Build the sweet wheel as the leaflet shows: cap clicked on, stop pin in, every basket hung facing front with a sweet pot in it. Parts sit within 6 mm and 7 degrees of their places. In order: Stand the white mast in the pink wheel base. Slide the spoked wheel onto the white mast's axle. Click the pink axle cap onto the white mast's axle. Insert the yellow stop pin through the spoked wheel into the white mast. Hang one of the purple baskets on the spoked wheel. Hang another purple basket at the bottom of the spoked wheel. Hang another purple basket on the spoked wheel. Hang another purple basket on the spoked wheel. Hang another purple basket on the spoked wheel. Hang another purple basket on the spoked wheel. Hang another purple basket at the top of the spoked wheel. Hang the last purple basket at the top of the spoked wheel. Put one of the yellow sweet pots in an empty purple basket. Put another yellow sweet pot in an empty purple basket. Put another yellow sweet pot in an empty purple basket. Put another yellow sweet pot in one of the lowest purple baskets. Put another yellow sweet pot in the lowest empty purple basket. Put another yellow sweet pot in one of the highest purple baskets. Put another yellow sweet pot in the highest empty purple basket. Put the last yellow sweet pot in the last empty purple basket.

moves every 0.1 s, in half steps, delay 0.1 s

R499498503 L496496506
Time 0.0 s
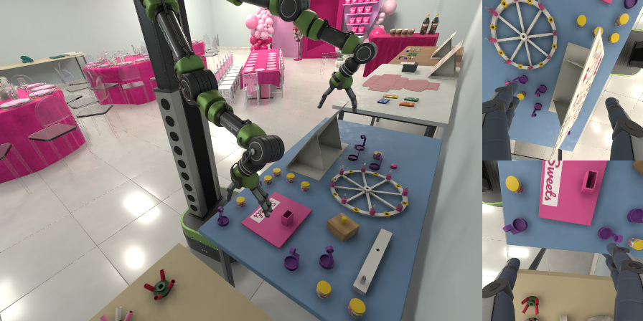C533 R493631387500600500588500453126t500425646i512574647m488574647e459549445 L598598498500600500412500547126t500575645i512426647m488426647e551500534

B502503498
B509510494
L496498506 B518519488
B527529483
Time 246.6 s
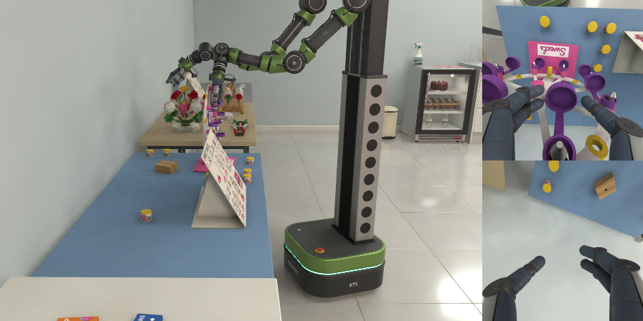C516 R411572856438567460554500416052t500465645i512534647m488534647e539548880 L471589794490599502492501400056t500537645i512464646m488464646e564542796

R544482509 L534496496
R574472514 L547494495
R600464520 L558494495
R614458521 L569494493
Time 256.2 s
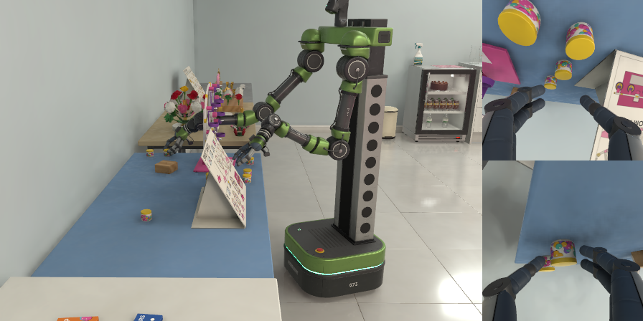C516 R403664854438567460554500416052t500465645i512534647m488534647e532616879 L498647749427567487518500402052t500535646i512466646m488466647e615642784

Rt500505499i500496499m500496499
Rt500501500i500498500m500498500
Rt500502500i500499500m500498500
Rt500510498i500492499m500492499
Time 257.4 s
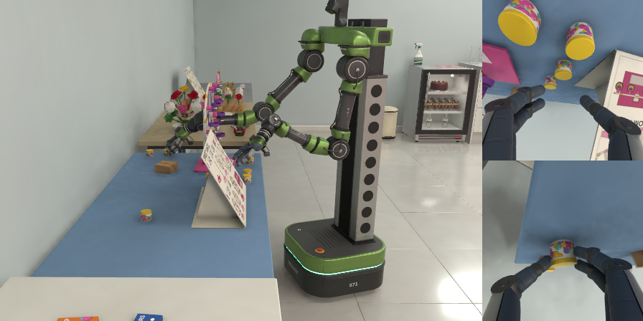C516 R403664854438567460554500416031t500477644i512524646m488525646e532616879 L498647749427567487518500402052t500535646i512466646m488466647e615642784

Rt500514496i500488497
Rm500487496
Rt500513496
R502496501m500488497
R502490501i500489497
R502484501
R502478501t500512497
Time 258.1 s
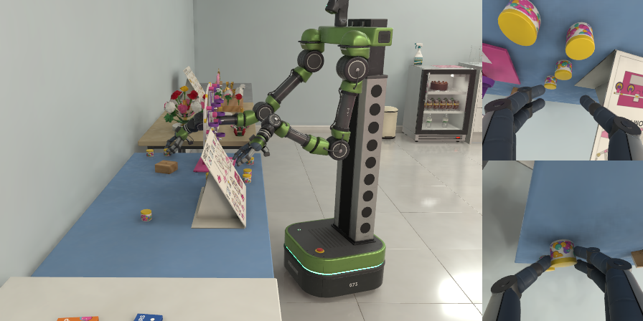C516 R403663854438567460554500416031t500476644i512524646m488525646e532616879 L498647749427567487518500402052t500535646i512466646m488466647e615642784

R502478501
R502482501
hold
hold
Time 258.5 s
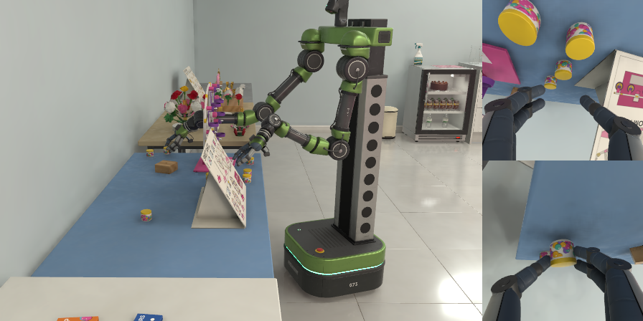C516 R403661854438567460554500416031t500476645i512524646m488524646e532617879 L498647749427567487518500402052t500535646i512466646m488466647e615642784

Ri500491497m500490497
Rt500512497i500491498
hold
Rt500511497 L500500500
L496510499
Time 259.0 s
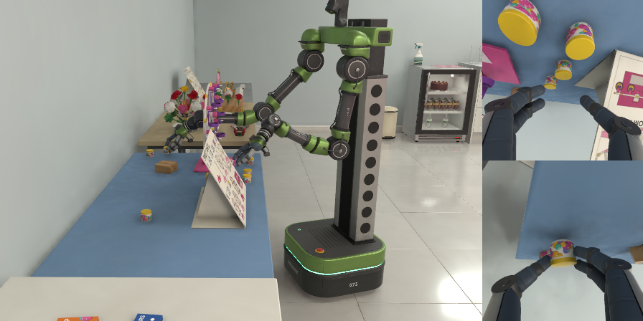C516 R403660854438567460554500416031t500476645i512524646m488524646e532617879 L498647749427567487518500402052t500535646i512466646m488466647e615642784

L490522498
Rt500510497i500491498m500491498 L479542494
L469558492
Ri500492498 L466562493499500502500
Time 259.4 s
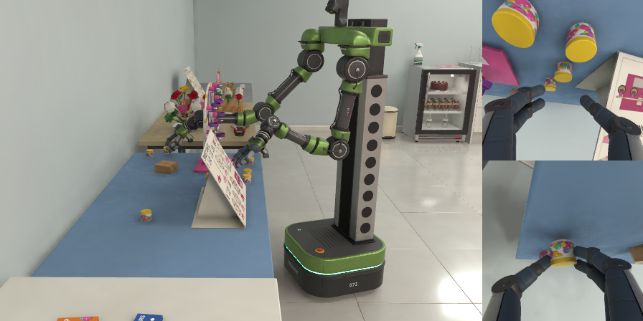C516 R403660854438567460554500416031t500476645i512524646m488524646e532617879 L496650748427567487518500402052t500535646i512466646m488466647e614642784

L470556495
L475544497
L482536497
L484528498
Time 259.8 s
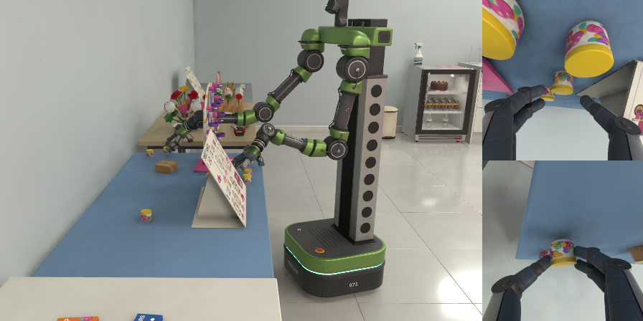C516 R403660854438567460554500416031t500476645i512524646m488525646e532617879 L491659747427567487518500402052t500535646i512466646m488466647e612642784

L488524497
L493516497
L496508499
Rt500509498
